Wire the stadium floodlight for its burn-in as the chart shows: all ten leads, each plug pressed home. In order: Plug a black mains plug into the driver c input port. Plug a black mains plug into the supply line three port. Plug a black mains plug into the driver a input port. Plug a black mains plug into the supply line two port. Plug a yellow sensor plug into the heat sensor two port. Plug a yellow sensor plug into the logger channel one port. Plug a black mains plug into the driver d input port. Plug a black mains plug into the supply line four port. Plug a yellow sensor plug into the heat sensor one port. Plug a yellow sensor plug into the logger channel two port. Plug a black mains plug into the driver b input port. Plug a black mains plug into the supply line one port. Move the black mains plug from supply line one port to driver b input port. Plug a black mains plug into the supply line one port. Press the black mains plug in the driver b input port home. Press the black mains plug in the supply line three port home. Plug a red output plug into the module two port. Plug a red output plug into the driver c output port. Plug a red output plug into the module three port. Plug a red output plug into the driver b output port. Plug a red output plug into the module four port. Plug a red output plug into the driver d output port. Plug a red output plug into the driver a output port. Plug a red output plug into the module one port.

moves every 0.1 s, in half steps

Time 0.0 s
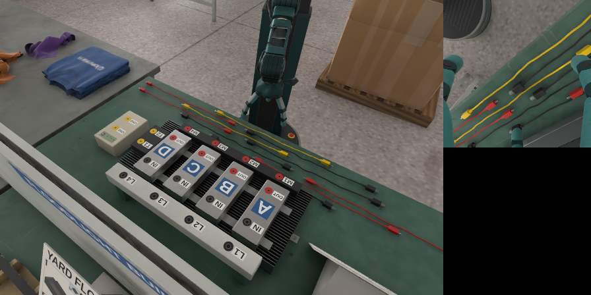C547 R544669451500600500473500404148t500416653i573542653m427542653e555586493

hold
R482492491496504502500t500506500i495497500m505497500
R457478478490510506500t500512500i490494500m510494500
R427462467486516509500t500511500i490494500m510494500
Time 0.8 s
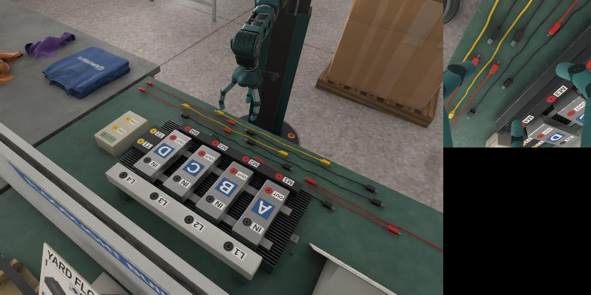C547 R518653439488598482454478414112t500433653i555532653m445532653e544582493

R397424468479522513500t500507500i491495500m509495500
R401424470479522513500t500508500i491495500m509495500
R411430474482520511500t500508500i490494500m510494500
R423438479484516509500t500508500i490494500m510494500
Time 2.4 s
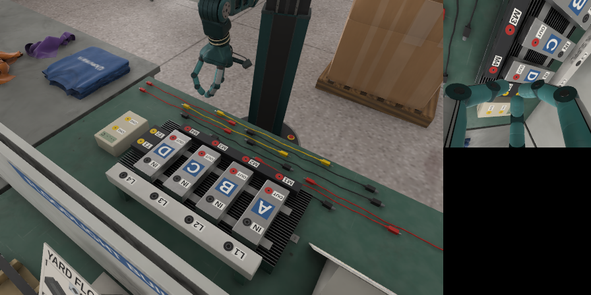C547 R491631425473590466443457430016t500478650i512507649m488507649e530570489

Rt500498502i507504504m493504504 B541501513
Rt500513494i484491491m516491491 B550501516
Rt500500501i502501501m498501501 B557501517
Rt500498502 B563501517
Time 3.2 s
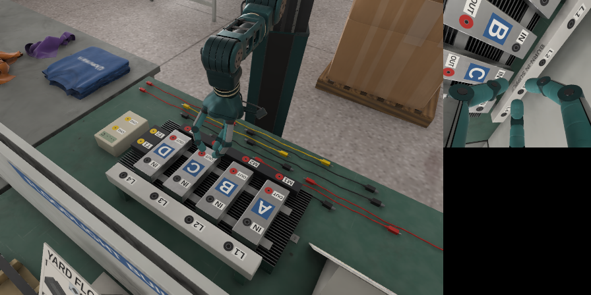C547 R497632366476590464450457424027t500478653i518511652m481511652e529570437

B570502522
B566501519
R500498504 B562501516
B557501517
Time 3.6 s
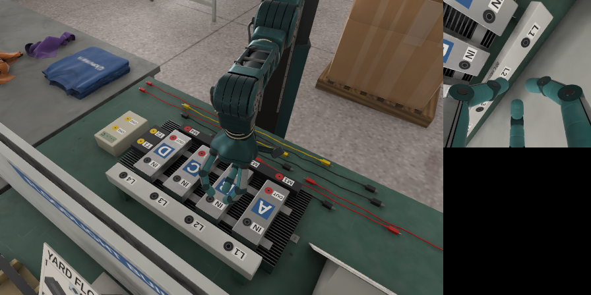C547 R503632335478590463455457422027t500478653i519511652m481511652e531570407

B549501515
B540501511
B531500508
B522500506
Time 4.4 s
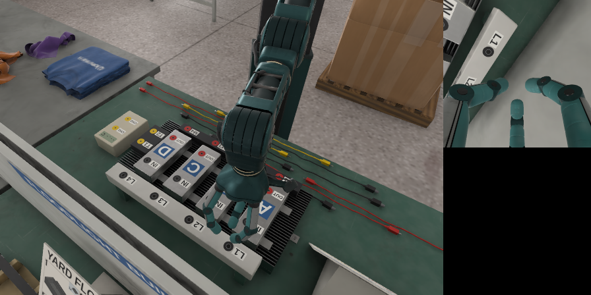C547 R503632317479590463456457421027t500478653i519511652m481511652e532570386

R496500502 B500500456
B500500444
B500500434
B500500427
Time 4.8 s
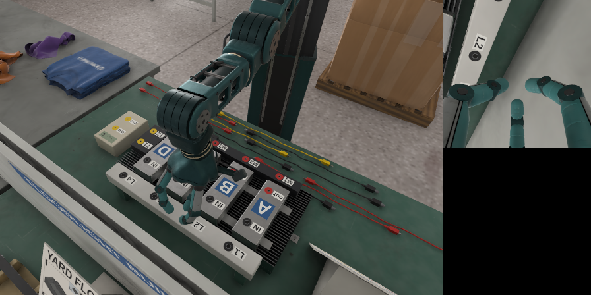C547 R476632329473590467443457430027t500478653i519511652m481511652e518570392

R498498504 B500500424
B500500423
B500500425
B500500430
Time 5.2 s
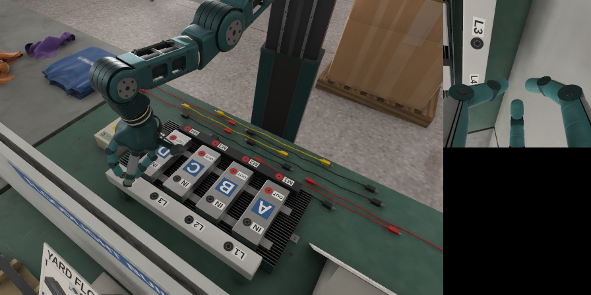C547 R445632352466590473429457444027t500478653i519511652m481511652e499570403

B500500439
R502500498 B500500450
B500500463
R504500496 B500500478
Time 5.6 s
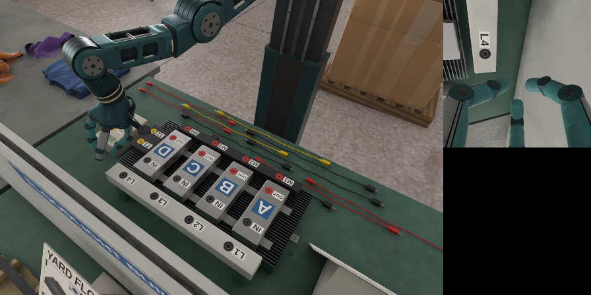C547 R428632369463590478422457454027t500478653i519511652m481511652e488570414

hold
R504500494
hold
R500500500
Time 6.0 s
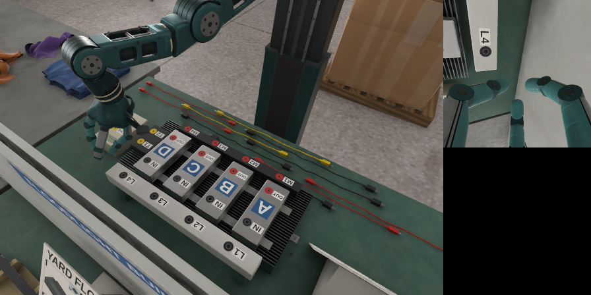C547 R428632368463590479422457454027t500478653i519511652m481511652e487570414

hold
hold
hold
hold
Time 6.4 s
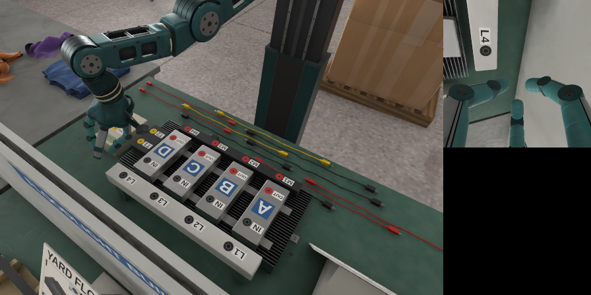C547 R428632369463590478422457454027t500478653i519511652m481511652e487570414

R523514481496496498500
R548528462492490494500
R572538447488484492500
R585538435484482491500
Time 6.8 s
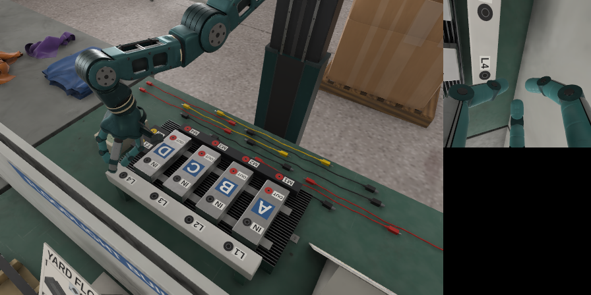C547 R439638360469590470424458451027t500478653i519511652m481511652e491575413

R595538432482480491500
R601530432482476493500
R607526436482476493500
R608522440482476493500
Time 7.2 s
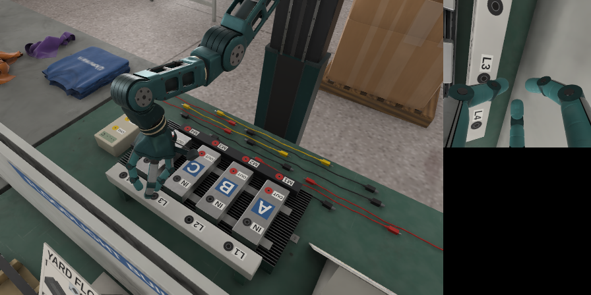C547 R461644346480587455430455444027t500478653i519511652m481511652e502587412

R612518444482476493500
R616514449482474493500
R618514457482474491500
R619514465484474491500
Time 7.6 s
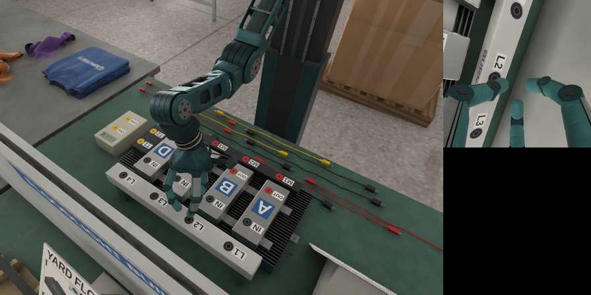C547 R486647336493581442438451438027t500478653i519511652m481511652e514597413

R621514473484474493500
R625514479484474493500
R625516487486476493500
R624518495488476492500
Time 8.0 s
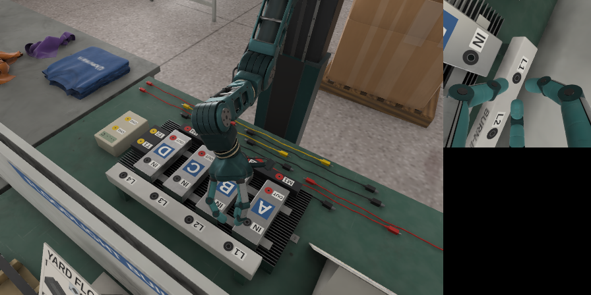C547 R509649332506576435447448434027t500478653i519511652m481511652e525605416

R624520503490476492500
R624522509492476492500
R621526517494478492500
R621530525494478492500
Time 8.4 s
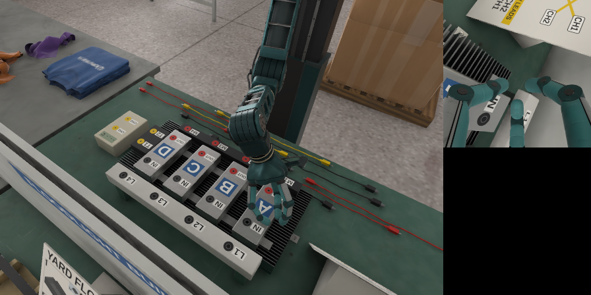C547 R538655335523571434456447428027t500478653i519511652m481511652e535612422

R619534533496480492500
R617536537498480490500
R612540540500482490500
R610542544500482490500
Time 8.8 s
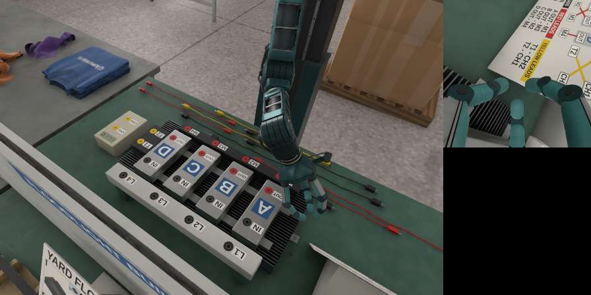C547 R560661342534569436462448423027t500478653i519511652m481511652e544617430

R608542548502482490500
R606542552502482490500
R606544554504482490500
R606544554504484490500
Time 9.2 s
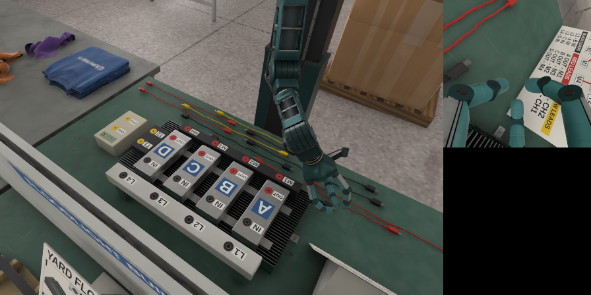C547 R585671354548567444469453417027t500478653i519511652m481511652e550620438

R606540554506484490500
R606538556506484490500
R608532554504484488500
R604528552504486488500
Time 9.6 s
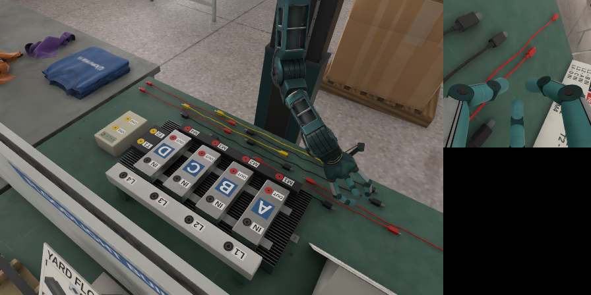C547 R608679366558566452475458413027t500478653i519511652m481511652e554621441

R590520544504488488500
R575516533504490490500
R551516518502492494500
R530516505
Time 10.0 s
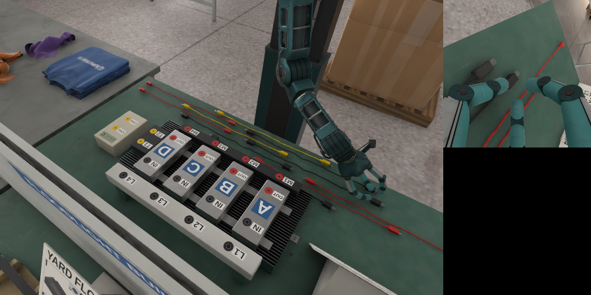C547 R621682372564564457478461410027t500478653i519511652m481511652e558621441

R512510498500498498500
R504502498
hold
hold
R504510496500502500500
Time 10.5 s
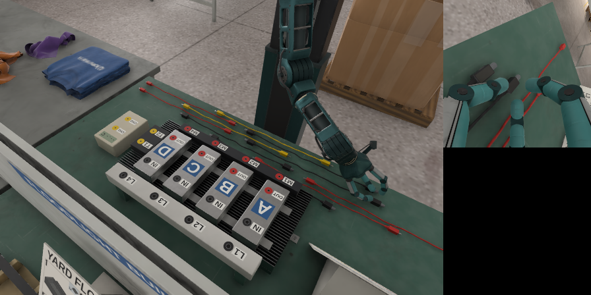C547 R623684372565563457479461410027t500478653i519511652m481511652e559620440

R510522492500504500500
R512528492500504500500
R510526492500504500500
R508522494500504500500
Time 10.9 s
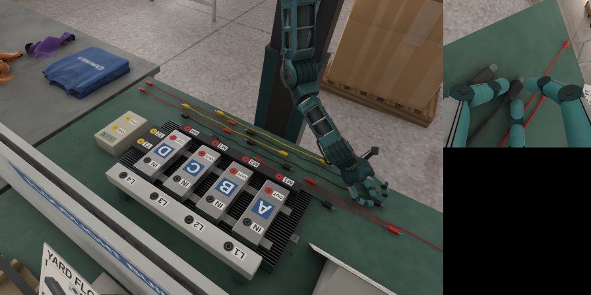C547 R625689370564563455476461411025t500480652i519511652m481511652e561619436

R508518496500504500500
R506516500t500500501i498499500m502499500
Rt500502501i496498500m504498500
hold
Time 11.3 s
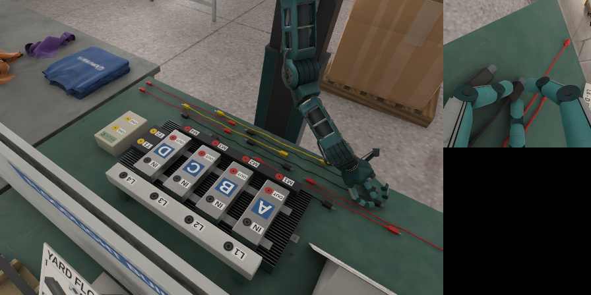C547 R626690370564563455475462411019t500485651i517510652m483510653e562618434

Rt500496502i496498500m501500500
Ri496498500
Rt500495501i496498500
Ri496498500
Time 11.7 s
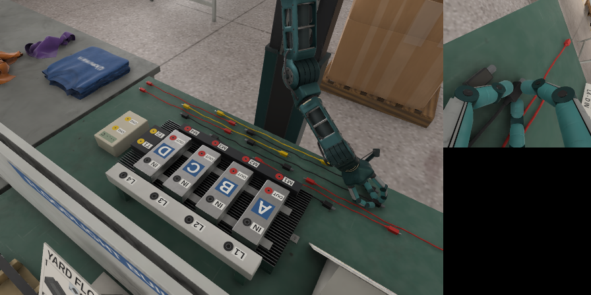C547 R626690370564563455475462411016t500485651i512507652m483510653e562618434

Ri496497500
Ri496497500
Ri495497500
Ri495497500
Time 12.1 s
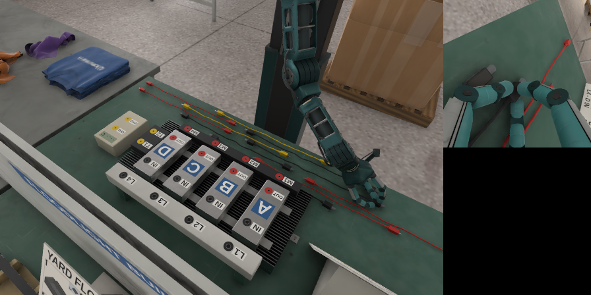C547 R626690369563563455475462411013t500485651i508504653m482510653e562618434

Rt500497501i499499499m502499499
Rt500501500i496498497m506497497
Rt500504498i493496494m510494495
Rt500505498i491495494m512493494
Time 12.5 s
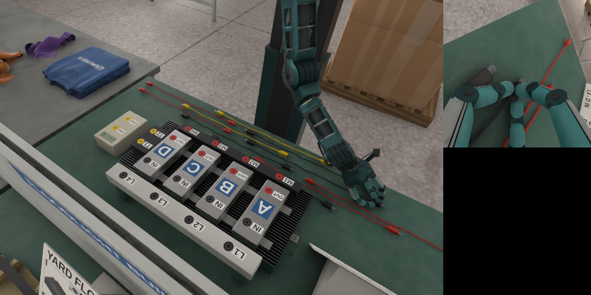C547 R626690370564563455475462411010t500486651i506503651m484510652e562618434

R498504504
R496496508i493496496
R490484512m510494495
R485472513t500506497i495497497
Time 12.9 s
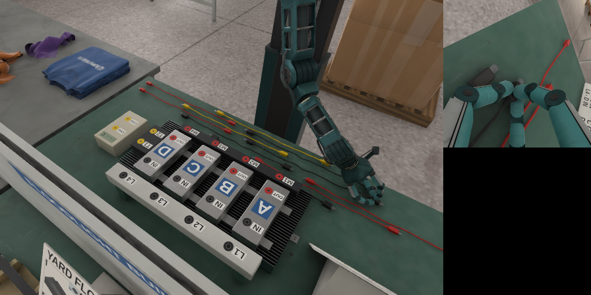C547 R625688371563563455475461411007t500485651i503502650m485509652e561619437

R484466511t500504498i500499500m506496497
R484470511i501500500m506495497
R490482508i501500501m506495497
Ri500499500m506495497
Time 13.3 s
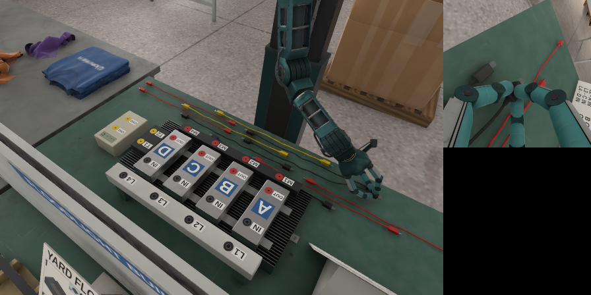C547 R622682373563563454475461411008t500485651i504502650m484509652e558621443

Ri500499500m506495497
Ri500499500m505494497
Rt500505498i500499500m506494497
Rt500510495i495495496m512490493
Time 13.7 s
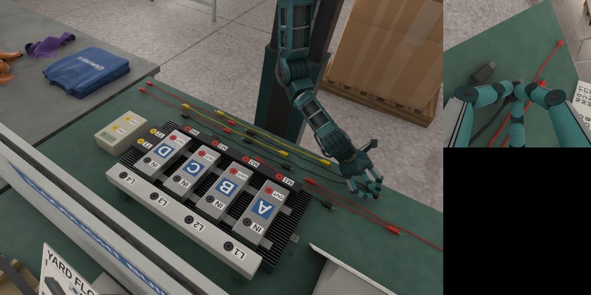C547 R622683373563563454475461411008t500485651i504502650m484509652e558621443

Rt500514492i489492492m517487489
Ri490492493m517487489
Rt500514493i490493494m517486489
Rt500514493i491493494m517486489
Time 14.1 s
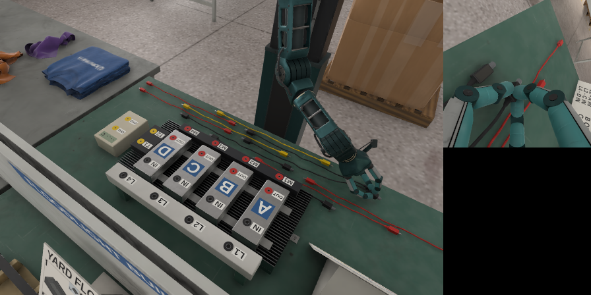C547 R622683373563563454475461411006t500486651i502501650m485509652e558621443

Ri492493494m517486488
Ri492493494m517486488
Rt500514492i492493494m517485488
Ri492493495m517485489
R486494497502512504500i493493495m517485489
R468486495506528508500t499515492i493493495m517485489
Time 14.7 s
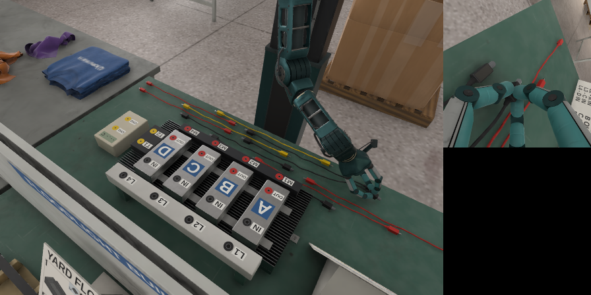C547 R621682372561564453473461412006t500486651i502501650m485509652e558621444

R450474492512546512500i493493494m516484488
R436464491516558513500t499515492i493493495m516484488
R426454493520564509500t499516491i493493494m517484487
R422450493524566505500t499518489i490491492m520482485
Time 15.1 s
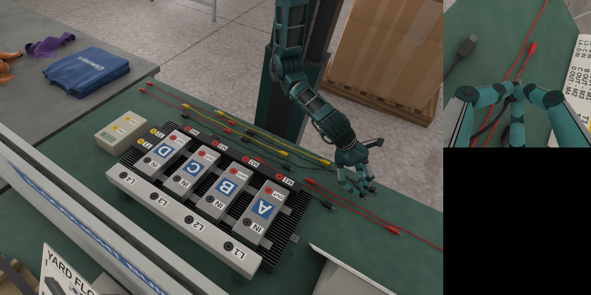C547 R608675370535573442444467424006t500486651i502501650m485509652e554623452

R420450487530564501500t499520488i488490490m522481483
R417452479534564497500t499521487i487489489m524480481
R411454462534558489500t499521487i487489490m524480481
R406456446531552483500t499521487i487490490m524480481
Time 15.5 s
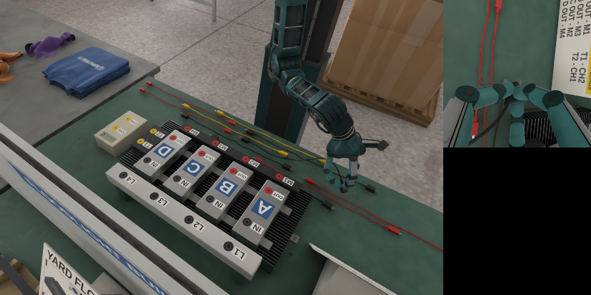C547 R590666366512586450415483450005t500487650i502501650m485508652e553623450

R399460434523546477500t499521487i489490491m523480482
R395464432511542470500t499517490i495494496m517482487
R390468440499542468500t499516490i496494496m517482487
R384472453493546470500t499519489i493493495m519481485
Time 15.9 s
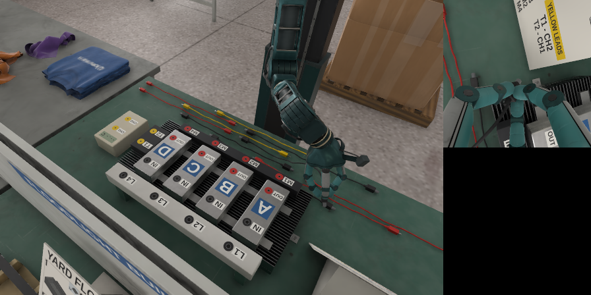C547 R569658353516588455403506478005t500487650i502501650m485509652e548621440

R379476473491554472500t499521487i490491492m522480482
R376480489493558472500t499522486i489490491m524479480
R380484507497562470500i489490491m524479480
R381488521501562468500t499522486i490490492m524479481
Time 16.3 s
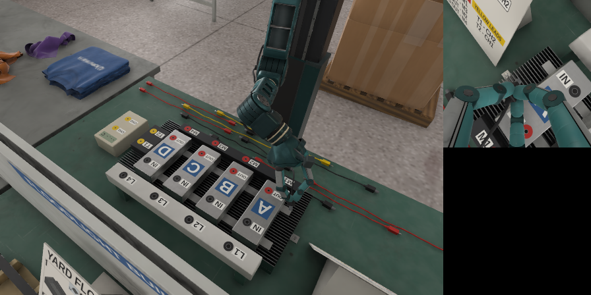C547 R543653349514583446406528518005t500487650i502501650m485508652e542622444

R386492538507560464500t499521486i490491492m524478480
R394494546512558460500t499521486i490491492m524478480
R402496552518554459500t499521486i490491492m524478480
R406500556524550455500t499521487i491491493m524478480
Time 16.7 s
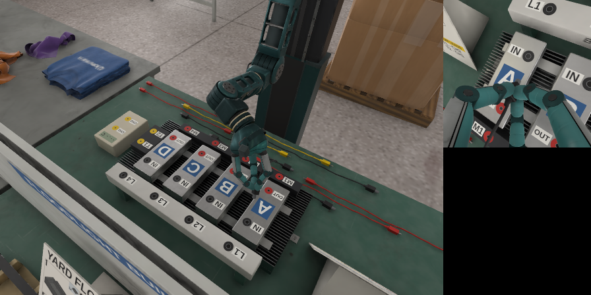C547 R521652358515583447432548556005t500487650i502501650m485508652e539623450

R406500558530544453500t499520487i491491493m524478480
R404502558532540451500t499521487i491491493m524478480
R396502554536536453500t499521487i492491494m524478480
R386500550538532455500t499521487i492491494m524478480
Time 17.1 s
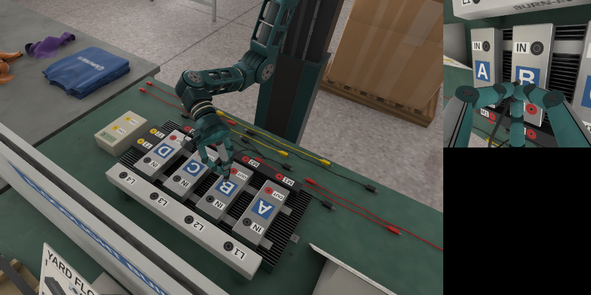C547 R503652369529586458466551579005t500487650i502501650m485508652e529620448

R380498539537528465500t499521487i492491494m524477480
R379502527535524477500t499521487i492492494m524477480
R391508512530518489500t499521487i493492494m524477479
R410512498524514501500t499521486i493492494m524477479
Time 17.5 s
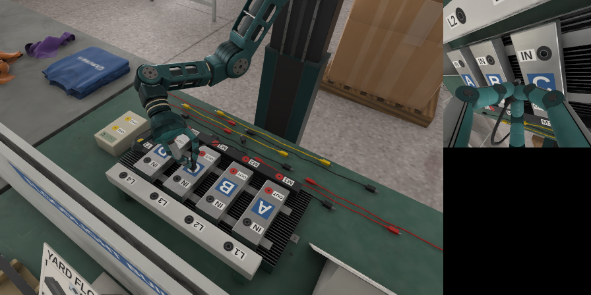C547 R479652376542587473492533594005t500487650i502501650m485508652e508610441

R438520494516510507500t499521487i493492495m524477480
R464528495510506508500t499521487i493492495m524477479
R486524497t499521487i494492495m524477479
Rt499520487i494492495m523477480
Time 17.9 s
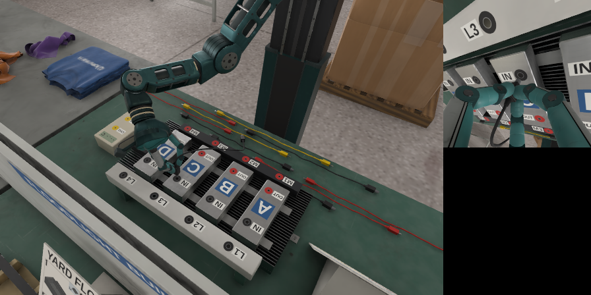C547 R467658375538590480498523597005t500487650i502501650m485508652e502604437

Rt499515492i497495498m516481487
R500500500t499515492i497495498m516481487
Rt499517490i497495497m516481486
R498504498502500498500t499517489i497495497m516481486
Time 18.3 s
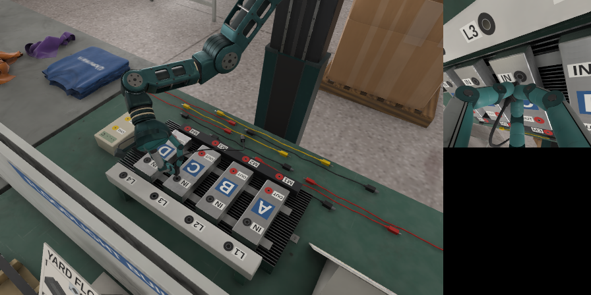C547 R467658375538590480497523597005t500487650i502501650m485509652e502605437

R498510494506500496500t499517490i497495498m516481487
R498512494t499517490i497495498m516481487
R500512498t499517490i497495498m517481487
R500512500t499517490i497495497m517481487
